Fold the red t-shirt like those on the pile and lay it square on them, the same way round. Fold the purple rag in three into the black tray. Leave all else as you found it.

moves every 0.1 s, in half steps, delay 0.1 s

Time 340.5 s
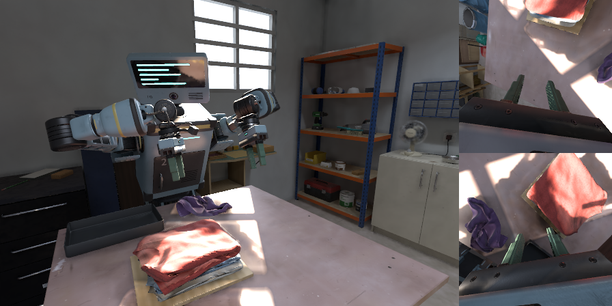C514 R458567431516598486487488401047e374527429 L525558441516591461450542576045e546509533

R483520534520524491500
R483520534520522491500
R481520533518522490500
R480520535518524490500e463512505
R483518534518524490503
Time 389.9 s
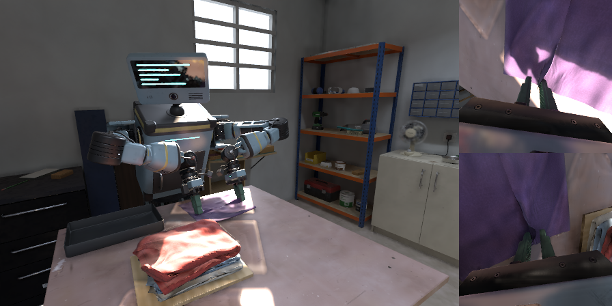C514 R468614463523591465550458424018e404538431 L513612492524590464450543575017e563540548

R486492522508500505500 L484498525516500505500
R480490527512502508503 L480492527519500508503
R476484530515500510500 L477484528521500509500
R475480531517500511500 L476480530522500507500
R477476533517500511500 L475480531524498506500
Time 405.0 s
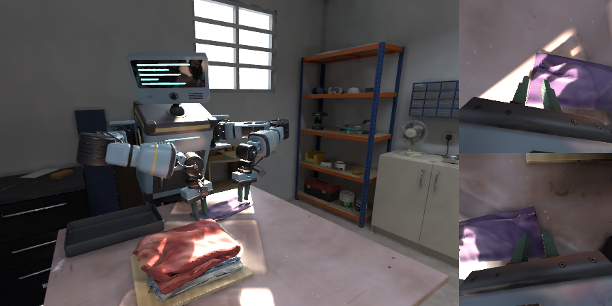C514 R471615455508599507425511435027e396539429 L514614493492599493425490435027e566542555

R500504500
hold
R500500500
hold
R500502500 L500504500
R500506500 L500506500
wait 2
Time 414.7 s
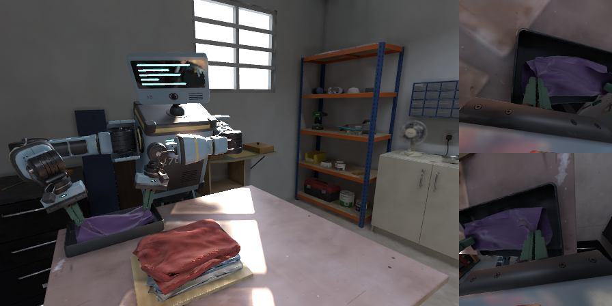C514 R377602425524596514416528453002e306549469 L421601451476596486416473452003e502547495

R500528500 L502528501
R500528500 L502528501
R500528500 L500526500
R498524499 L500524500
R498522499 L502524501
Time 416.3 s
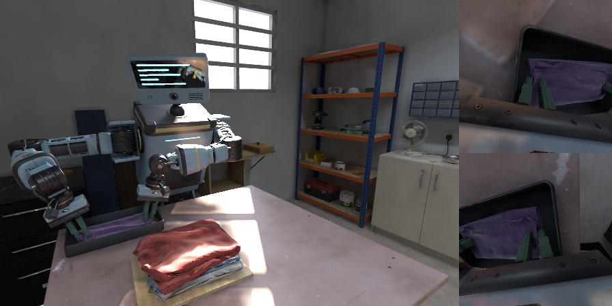C514 R376613425524596514416527452014e307549468 L422612451476596486417473452014e502554496

hold
R498496499499500502500 L502496501501500498500
R495494497498500503500 L503494502502500497500
R493492496498500503500 L505490503502500497500
R492490497498500503500 L507488504502500497500e500482500
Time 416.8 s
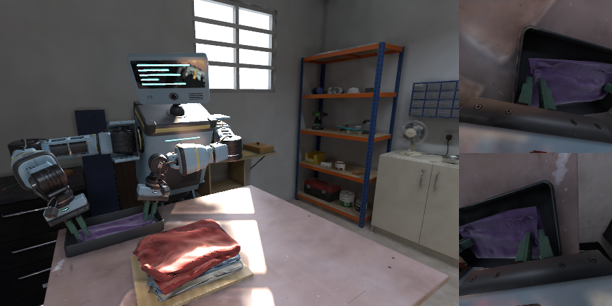C514 R376612425522597513416526452014e307549468 L422611451478597487416474452014e502553496

R492486497498500503500 L509486504502500497500
R493480496498500503500e501502503 L508482503502500494503
R495474497497500505500e502508501 L505474503503500495500
R497464498497500505505 L503464502502500497500e498490499
R497464501 L503464502e500492500
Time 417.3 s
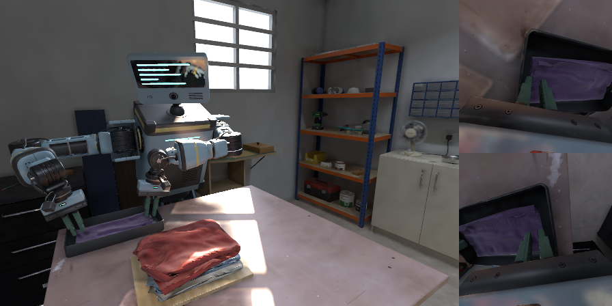C514 R374607424519598511415522452014e306549469 L424607452481598489415478451017e501549495

R501466503499500502510 L505466503500500500508
R502460504499498502500 L508458505500498500500
R502452504500498504506 L512450508501498498507
R507446504 L520446510
R511448505498498503506 L527446513498502499505
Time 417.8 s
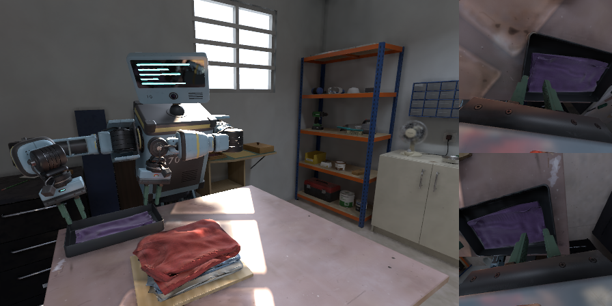C514 R374595424516598509415518451031e307548468 L426593454482598490415480451032e504543496

R520460506498498503500 L541456517497506498500
R527470506498500503505 L554468523497508498505
R531476503500500504500 L560474525497510498500e560480522
R531478503500500504505 L562474526498510496506
R533478505498500503500 L561472527498510496500
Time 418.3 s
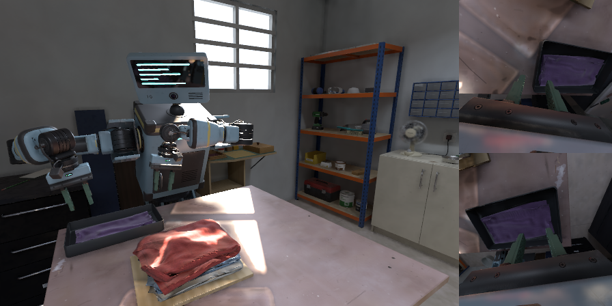C514 R381585426512599508415515450047e311545461 L440583460483598487412480457047e519537501

R533478505498498503506 L559472526495508497505
R531478503498498503500 L559474526495508497500
R531478503498500503505 L559474526498510496505
R532478506498500503500 L559474526498510496500
R532478506498500503505 L560474525498510496506
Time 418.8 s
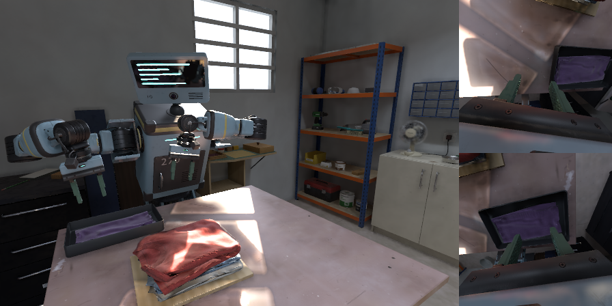C514 R390579427509599505415511449058e317541454 L456575467485598485408481466058e533534510

R531478503498500503500 L560474525497510498500
R531478503498500503505 L559474526495508497504e548486543
R528480504498500503500e526480479 L556474524496508495500e542484542
R526482505498498503500 L548478522498508496500e534490536
R521484501 L538482515498506499500
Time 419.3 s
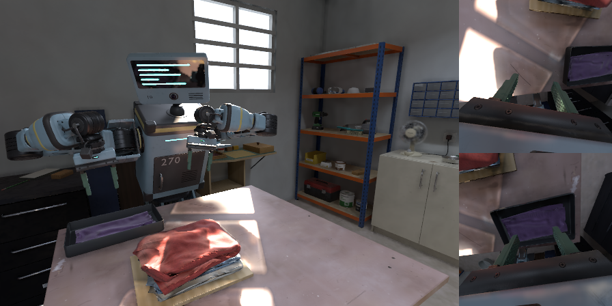C514 R397573428506600504414507449068e323538449 L471569474487598482405483474068e544532519

R514490500499500502500 L528488511498504499500
R507494500 L515492507
R502498501500500500503 L503498502501500498503
hold
hold
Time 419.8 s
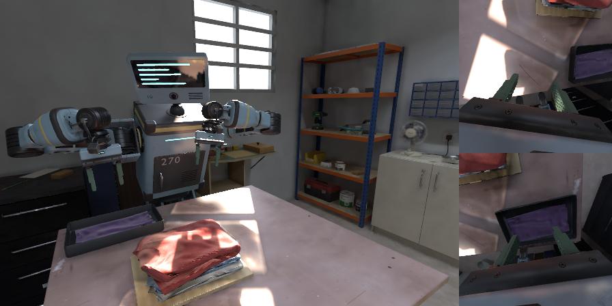C514 R401571428505600503415505448071e326535446 L477566477488597481404484477071e548531524

hold
hold
R500492504 L506492509
R498482511499500502508 L513484520502500501508
R499472516 L520478532503500499500
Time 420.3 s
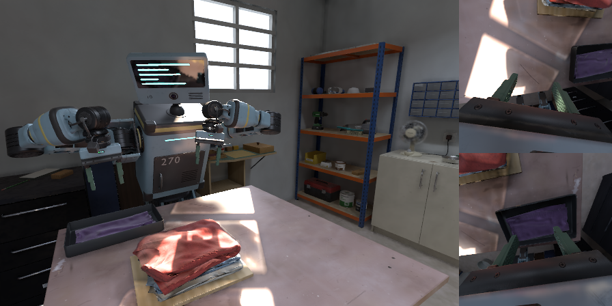C514 R401569429504600502415505448072e327535446 L478564479488598482404484477078e549531526

R499466521499500502514 L524474540504502500508
R499462523499500502500 L528468545506502499500
R498458525501500503508 L529462547506500499507
R497456527501500503500 L531462548506500499500
R497454527499500502507 L532464549507500500508
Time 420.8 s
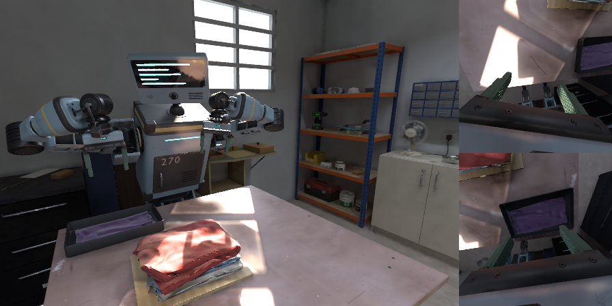C514 R400558435503600502415503448094e328531446 L486555491488598486404485477093e555527535

R497456527498500503500 L532464549507500500500
R498456525498500503506e507476500 L531464548506502499505
R499458523e506476502 L528466545506502499500
R498464522501500503503e506478502 L526468541504500500504e513482539
R498472518 L520476532504500500500e509474541
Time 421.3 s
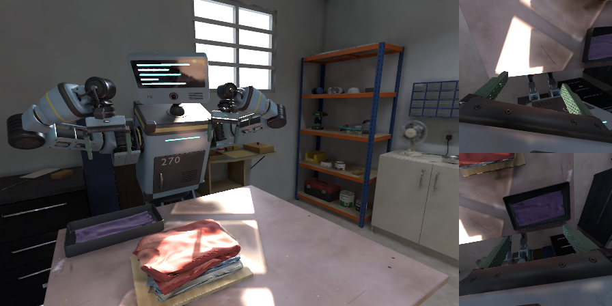C514 R400547442501600500415501448110e330526446 L493547503488599491404486477110e559524544

R500478512 L515482524503500499500e503472535
R498488506 L508490513e502488518
Le500494507
hold
hold
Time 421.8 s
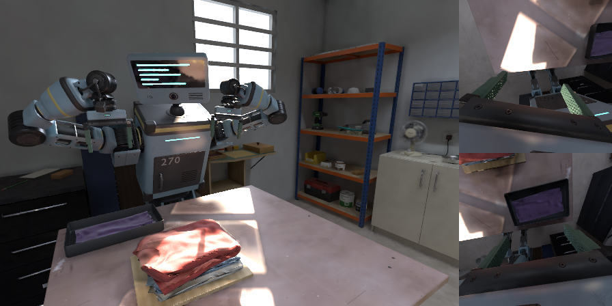C514 R399543444500600500415500448110e331523446 L496543507488599492404487477110e560520552

hold
hold
hold
hold
hold
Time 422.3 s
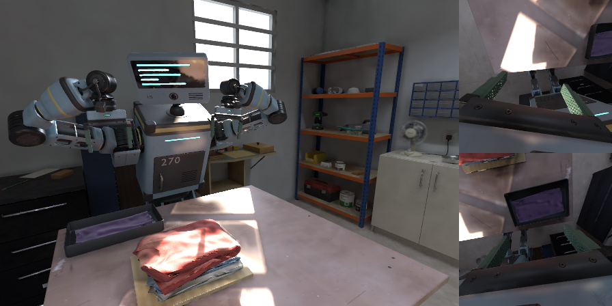C514 R399543444500600500415500448110e331523446 L496543507488599492404487477110e560520551

hold
hold
hold
hold
hold
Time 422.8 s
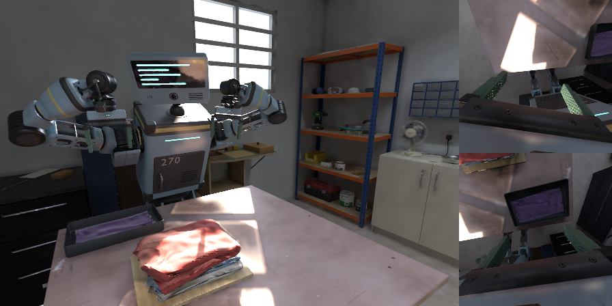C514 R399543444500600500415500448110e331523446 L496543507488599492404487477110e560520551

done
